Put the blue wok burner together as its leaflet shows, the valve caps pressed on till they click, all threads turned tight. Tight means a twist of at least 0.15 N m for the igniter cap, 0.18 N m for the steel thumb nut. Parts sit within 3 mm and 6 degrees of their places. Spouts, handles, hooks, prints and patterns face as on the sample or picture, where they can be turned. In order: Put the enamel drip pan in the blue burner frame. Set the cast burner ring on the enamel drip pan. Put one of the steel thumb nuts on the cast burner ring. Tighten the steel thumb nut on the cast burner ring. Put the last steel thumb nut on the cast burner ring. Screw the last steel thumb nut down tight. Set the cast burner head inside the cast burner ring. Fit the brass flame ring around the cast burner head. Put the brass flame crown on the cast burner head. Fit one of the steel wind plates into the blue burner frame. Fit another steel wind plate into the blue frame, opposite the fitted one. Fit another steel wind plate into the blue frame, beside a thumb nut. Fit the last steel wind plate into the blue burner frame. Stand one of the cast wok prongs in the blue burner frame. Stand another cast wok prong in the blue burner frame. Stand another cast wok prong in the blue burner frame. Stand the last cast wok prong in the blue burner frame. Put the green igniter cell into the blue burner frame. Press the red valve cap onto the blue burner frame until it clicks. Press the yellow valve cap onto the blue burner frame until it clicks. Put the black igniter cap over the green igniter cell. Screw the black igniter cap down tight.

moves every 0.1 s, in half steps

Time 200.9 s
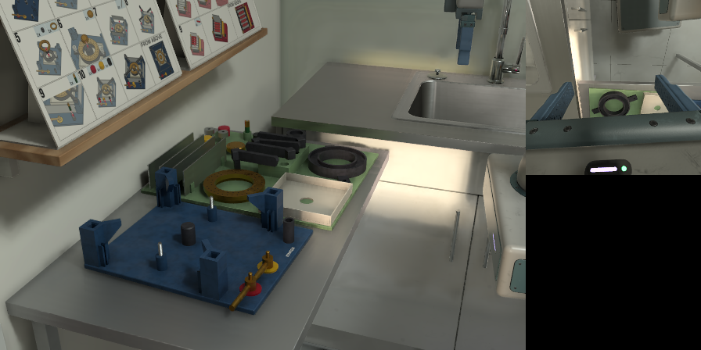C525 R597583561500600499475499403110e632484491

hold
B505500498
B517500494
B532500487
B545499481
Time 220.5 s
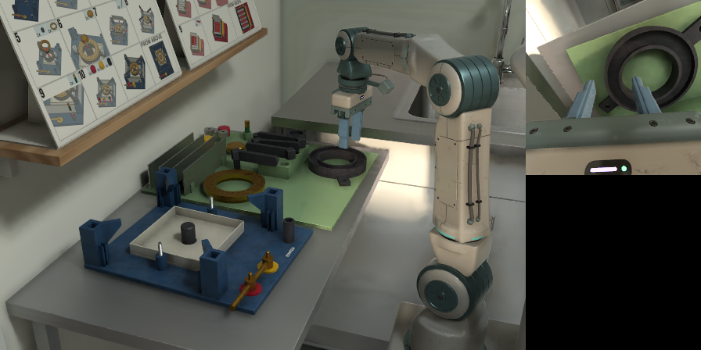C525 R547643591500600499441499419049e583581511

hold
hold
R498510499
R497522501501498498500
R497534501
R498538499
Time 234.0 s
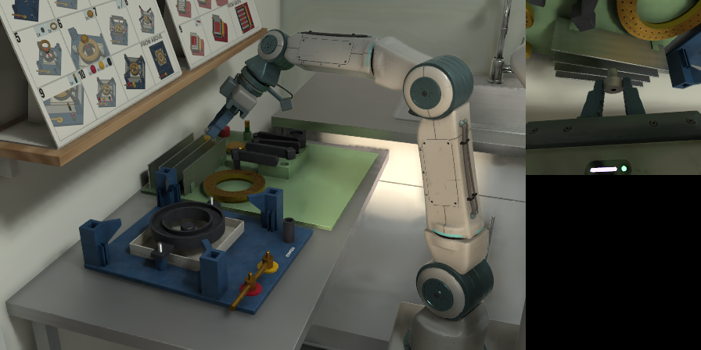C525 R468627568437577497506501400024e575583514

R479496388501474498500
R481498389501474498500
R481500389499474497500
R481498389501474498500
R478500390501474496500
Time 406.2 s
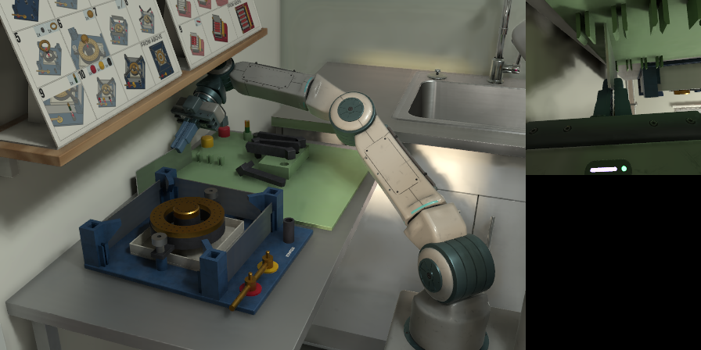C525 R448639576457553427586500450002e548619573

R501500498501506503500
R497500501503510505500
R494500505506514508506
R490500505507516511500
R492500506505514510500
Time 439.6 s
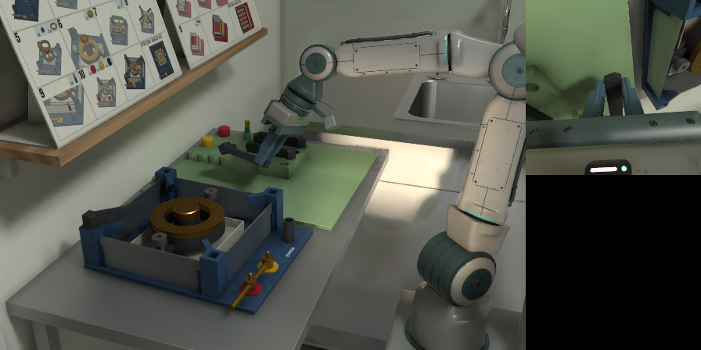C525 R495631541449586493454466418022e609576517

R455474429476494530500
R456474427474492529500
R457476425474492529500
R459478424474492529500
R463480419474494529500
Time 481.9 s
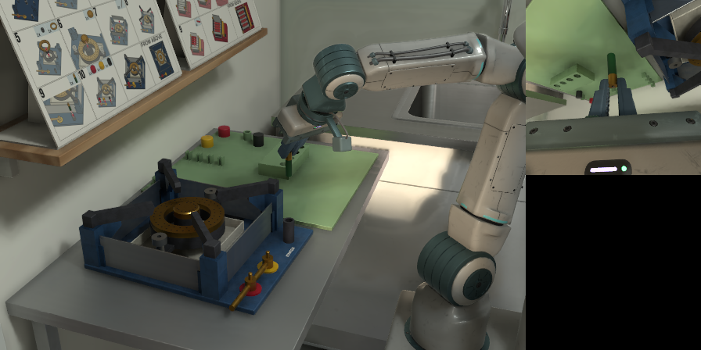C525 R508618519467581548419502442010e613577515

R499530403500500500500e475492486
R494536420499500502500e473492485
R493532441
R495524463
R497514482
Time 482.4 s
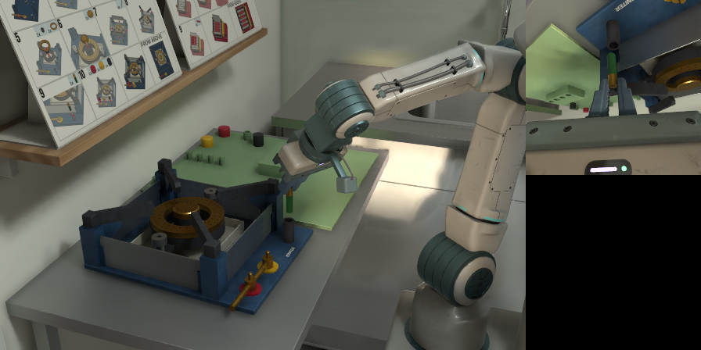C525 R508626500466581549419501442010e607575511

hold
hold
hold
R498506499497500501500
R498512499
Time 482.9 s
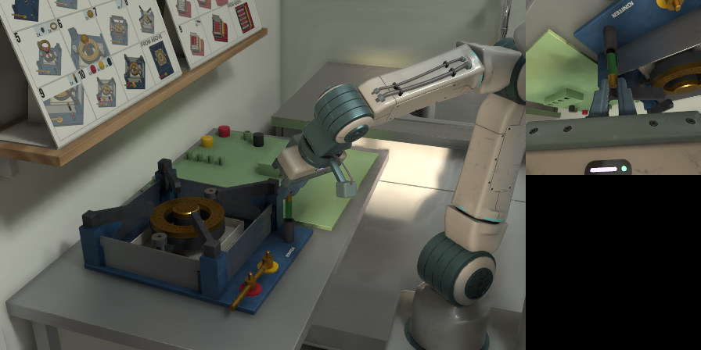C525 R508627499466581548419500442010e606575511

R500514500
R502516501
R500522500
R499530502
R499534502
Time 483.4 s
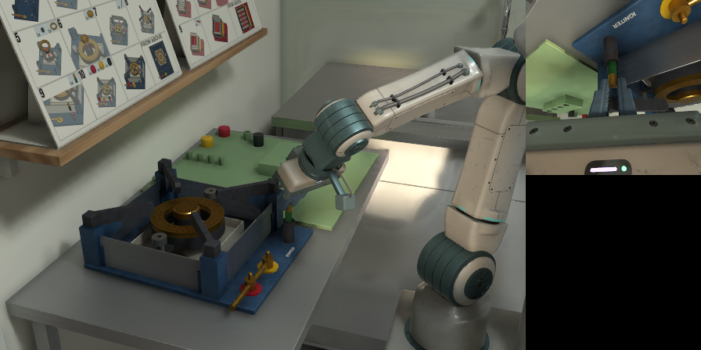C525 R508634499466581547419500442010e606575511

R500532500
R500524500
R500514500
R500506500
hold
hold
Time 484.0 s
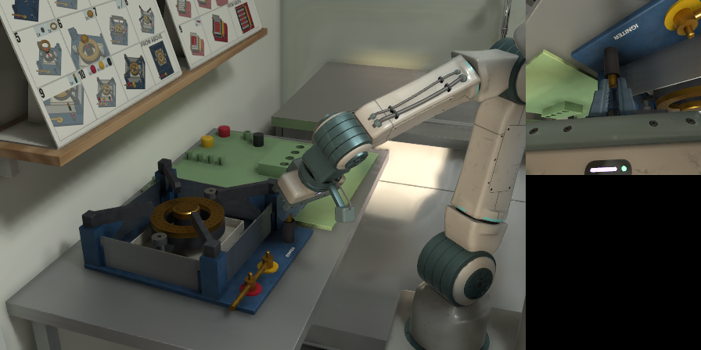C525 R508638499466581547419500442010e606575510

R500502500500498500514
hold
R500500500500500500500
hold
hold
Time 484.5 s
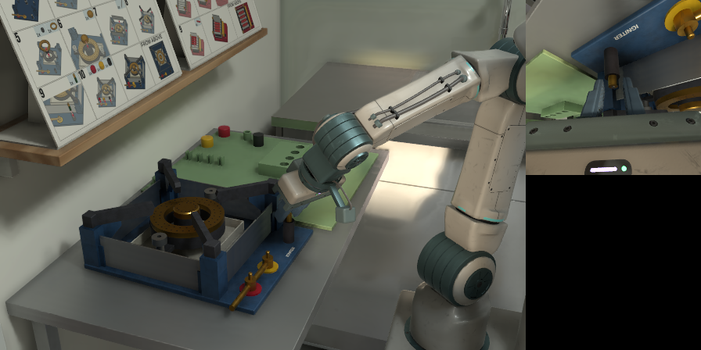C525 R508638499466581547419500441024e606575510

hold
hold
hold
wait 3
R499478502
R497454510
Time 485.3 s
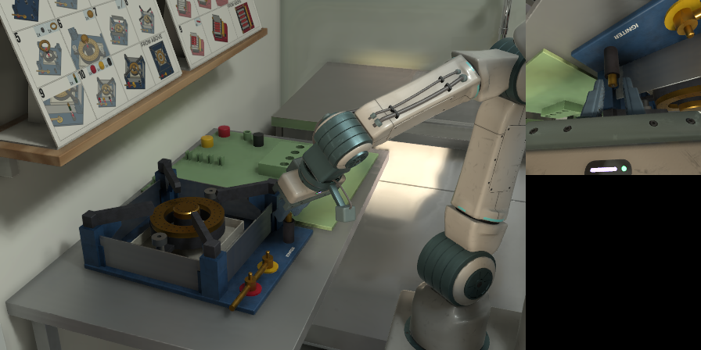C525 R508636499466581547419500441024e606575510

R493438529501498503500
R486434552501494503528
R480440576501492503500e517506518
R473454592503494503500e514504517
R472472602503494505500
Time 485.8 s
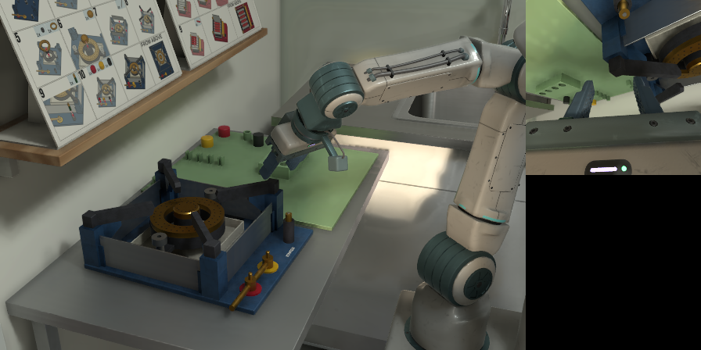C525 R503621515462580546422499438052e610576513

R471486606503494503500
R472496609503494503500
R471504606503494503500
R472508607504496501500
R471512606504496501500e474496502
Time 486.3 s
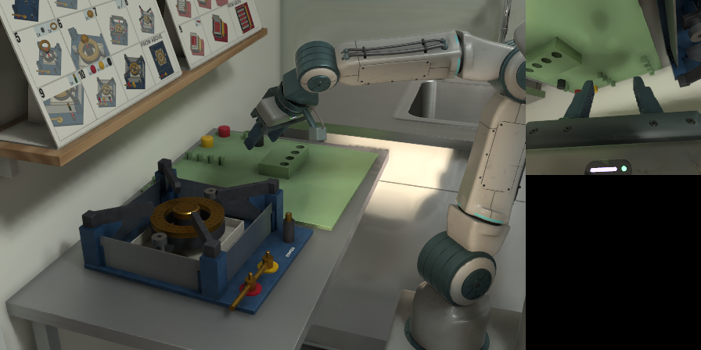C525 R495620543458578546425499433052e608575514

R471514606503494503500e467494504
R472514607503494503500e461492498
R471516606503496503500e448492492
R469518605504496501500
R470518602502494501500
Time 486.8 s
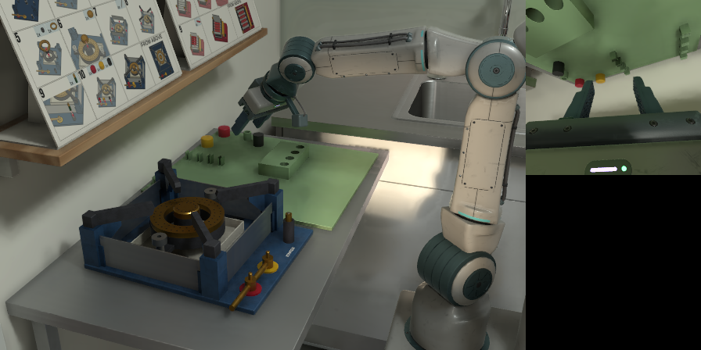C525 R487624572454576545429499430052e595574513

R472518596501494503500
R475514591503496503500
R475512586e382510467
R474516590504496501500e388518496
R472524602503494503500e393526525
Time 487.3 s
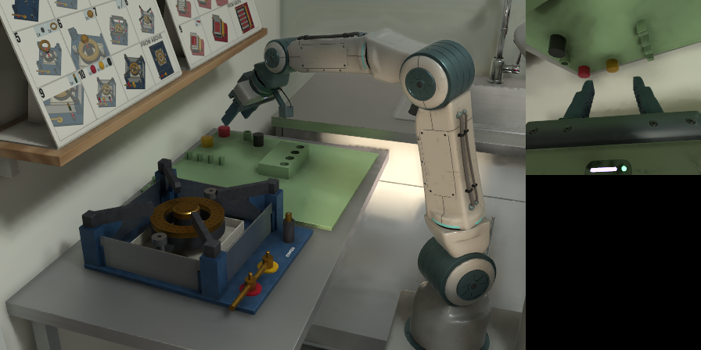C525 R480628597451575545431499427052e567575506

R469528604503494503500
R472530602503494503500
R473534598
R477536585502496501500
R479534567502494501500
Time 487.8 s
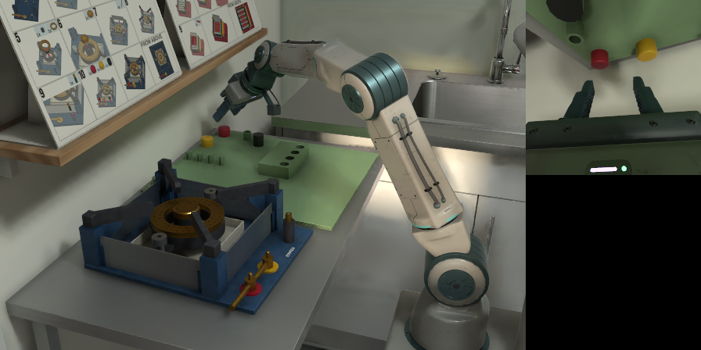C525 R472637624448574544435499424052e546585522

R484526550503496503500
R490518531501498503500
R496508513
hold
hold
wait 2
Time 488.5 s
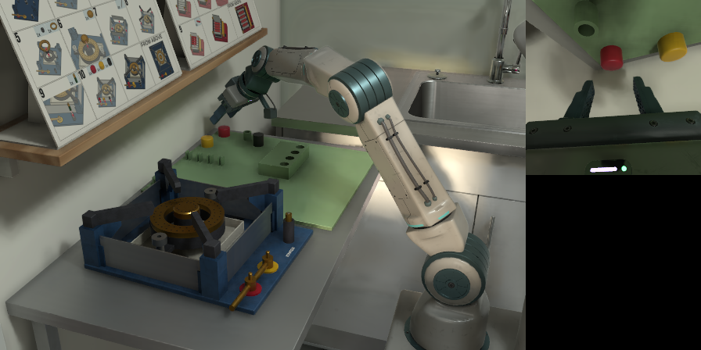C525 R470641631446573543437499423052e542589528

R501510498
R501522498
R501532498
R500536500
R500530500
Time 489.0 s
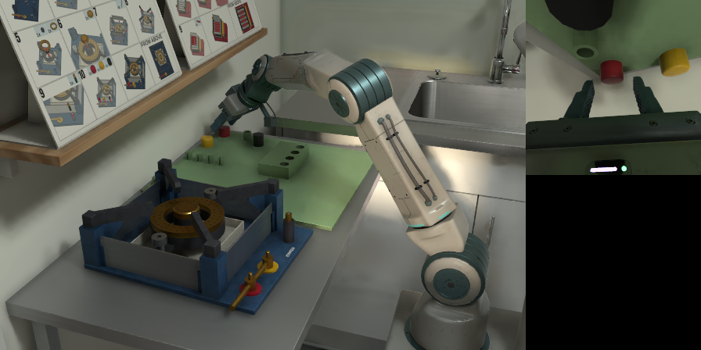C525 R470647631446572543436499423052e542589529

R500516500
R501506498
hold
hold
hold
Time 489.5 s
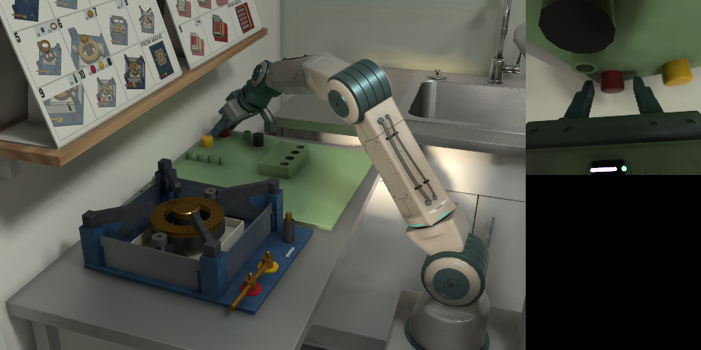C525 R470650631446573543436499423052e542589529

R500500500502500501460
R500500500502500501460
R500500500500498500463
hold
hold
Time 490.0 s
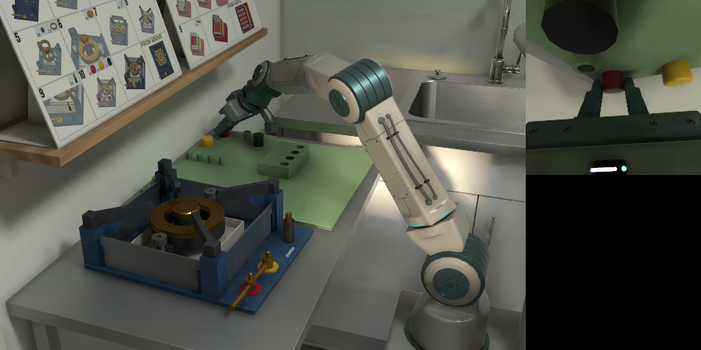C525 R470650631446572543437499422029e542589529

hold
R500488500
R501476496
R502470482500498500500
R503468465500496500500
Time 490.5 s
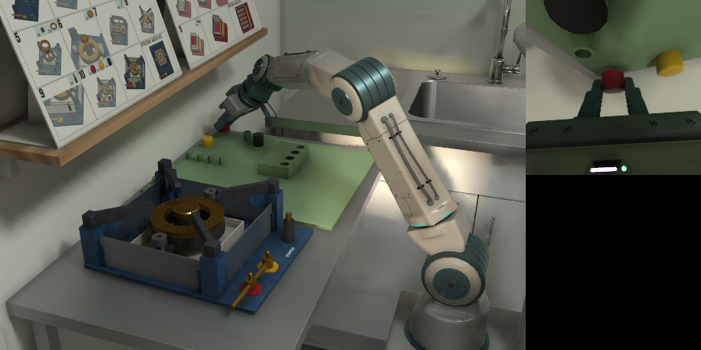C525 R470645628445572543438499422029e543588528

R506458447500494500500
R508452433500492500500
R510450417500492500500e547468444
R511454407500492500500
R511460401500492500500
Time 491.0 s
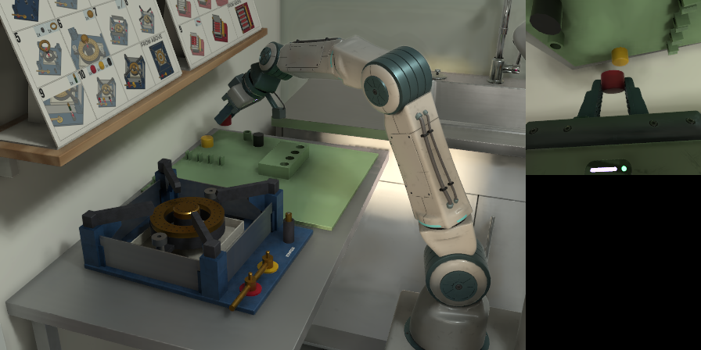C525 R473633607442572539443500418029e556580515

R513466399500490500500
R512472397500490500500
R514476395498492499500
R512480395498492499500
R512482395500490500500
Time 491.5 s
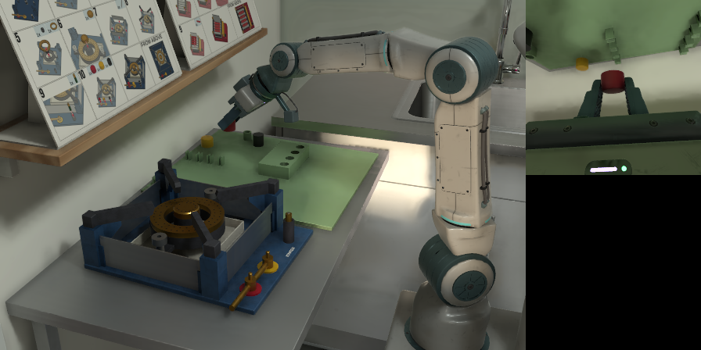C525 R476626579439572534451499413029e581573507

R512482395500490500500
R513482393500492500500
R513484393501492498500
R513486393501492498500
R511488392500492500500
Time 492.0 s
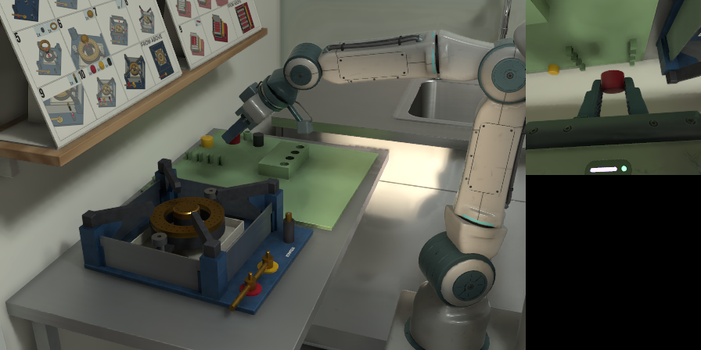C525 R480621550437572530458501409029e601574508

R513490393500490500500
R513492393498490499500e537506501
R511492392498492499500e531506501
R511494392500492500500e523504499
R513496393500490500500
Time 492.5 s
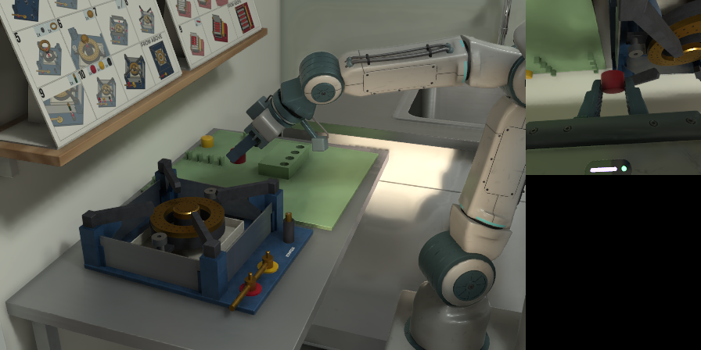C525 R484619521435571525465501406029e610575507

R511498392500490500500
R511502392500490500500
R511510392498490499500
R513518393498490499500
R510524394499492497500
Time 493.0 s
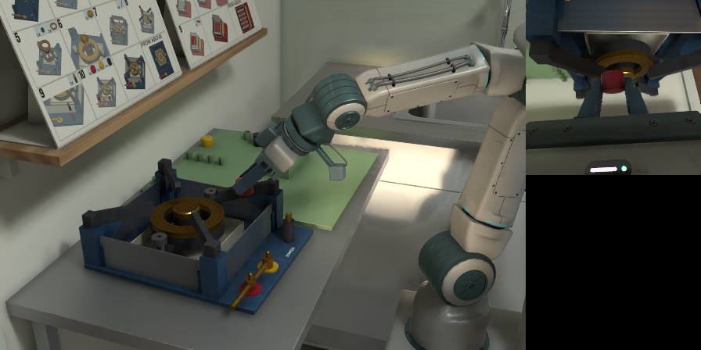C525 R488622492433572519473501404029e613576505

R510530396499492497500
R507538399498490499500
R507544404500490500500
R506548416500490500500
R503546430498490499500
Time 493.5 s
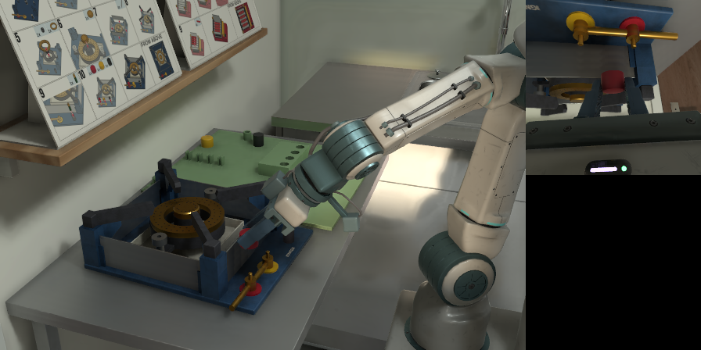C525 R490633467432572514481501402029e607574502

R501538450
R500528466498496499500
R501514484
R499504496500498500500
hold
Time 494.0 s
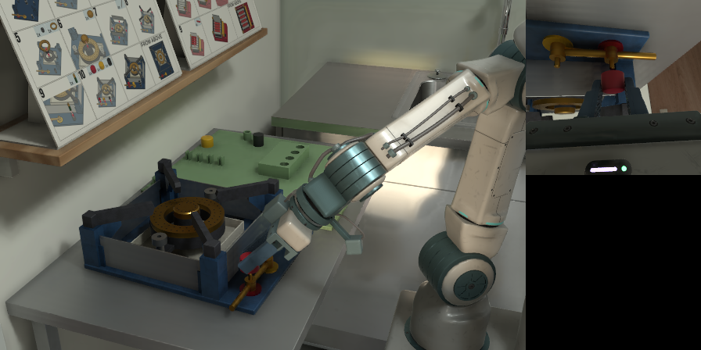C525 R490638461432572511484500401029e603574500

R500500500
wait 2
R496502501501500503500
R493504502503500505500
R495508503503498505500
R497512501
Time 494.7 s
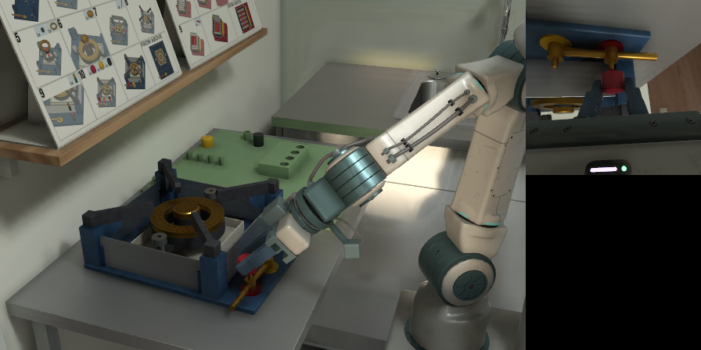C525 R489639461430570512484501401029e602574500

R499514502
R500516500
R502522501
R502528501
R499530502
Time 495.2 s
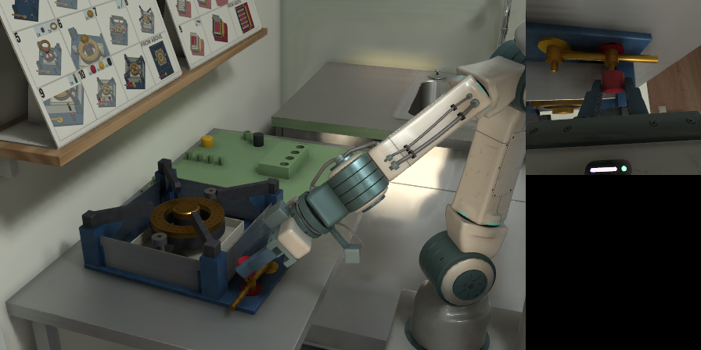C525 R489640461428568511485500401029e603573499

hold
R502530501
R502530501
hold
R502524501
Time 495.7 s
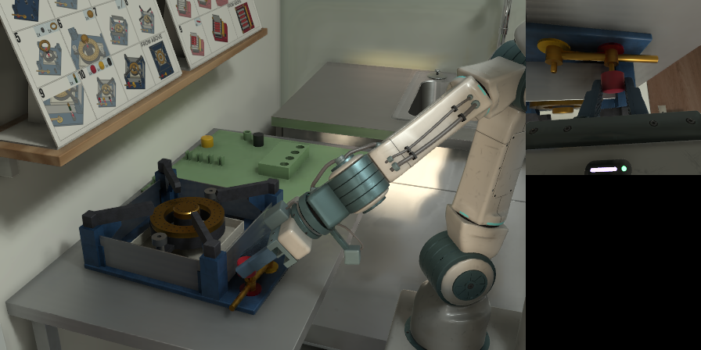C525 R489640461427568511485500401029e603574499

R502518501
R502508501e489498507
R502498501
R500494500501500498500
R497492501499500502500
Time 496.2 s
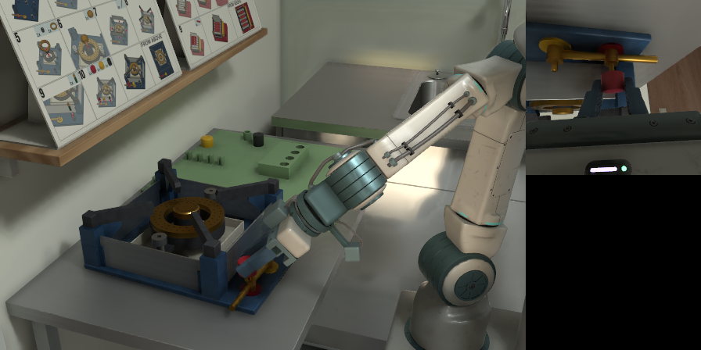C525 R489639461429570512485501401029e602574500

hold
hold
hold
R502504501501502503500
R502508501
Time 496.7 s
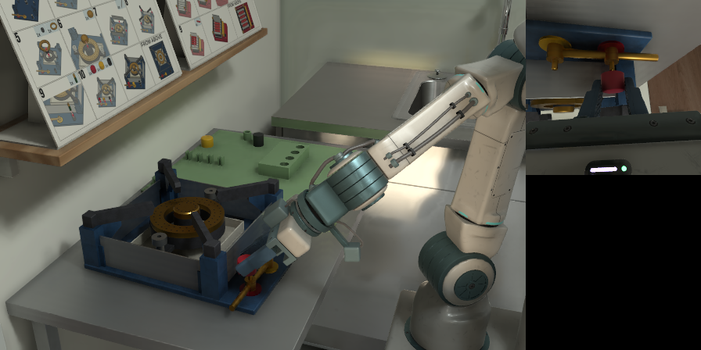C525 R489639461428569512484501401029e602574500

R500512500499500502500
R500514500
R500520500
R500528500
R500530500
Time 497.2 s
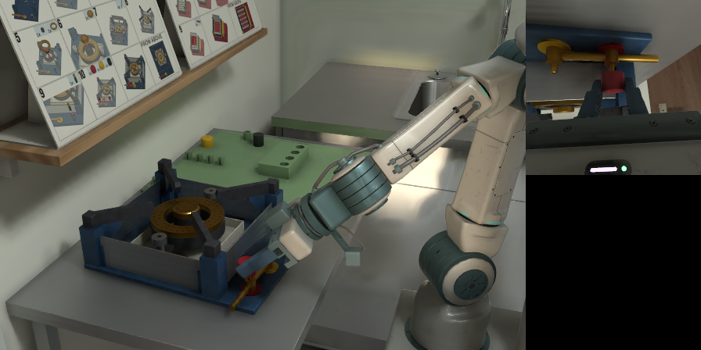C525 R489640461426566512484500401029e603573500

hold
hold
R500524500
R500518500
R500510500
R500500500
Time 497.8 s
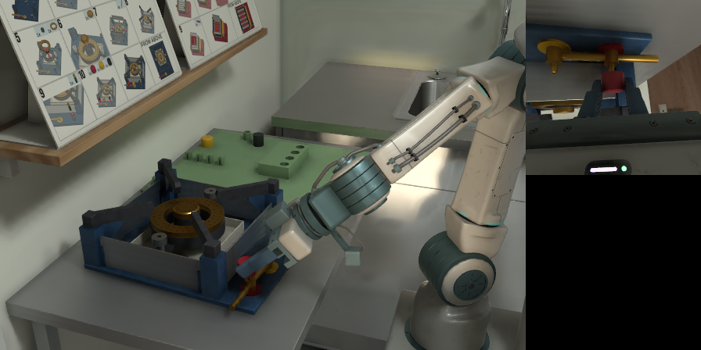C525 R489640461427567512484500401029e603574500

R500496500
R500492500500500500500
hold
hold
hold
